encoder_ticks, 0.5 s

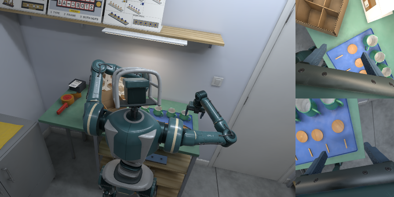R joints 61 71 -46 113 81 -100 36, 434 -358 233, 20 0 -98, 1 -100 0, 98. L joints 125 15 -114 100 107 -85 127, 449 76 280, 21 26 -94, 78 -62 0, 92. Torso joints 508. Base. Camera -654 -140 1104, 80 10 -59, 19 -98 10
2747,2856,1524,3336,2966,915,2458,98,3475,2222,748,3185,3261,1084,3493,92,508,0,0,2048

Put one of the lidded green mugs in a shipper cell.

2747,2856,1524,3336,2966,914,2459,98,3476,2224,748,3186,3261,1084,3493,92,508,0,-55,2049
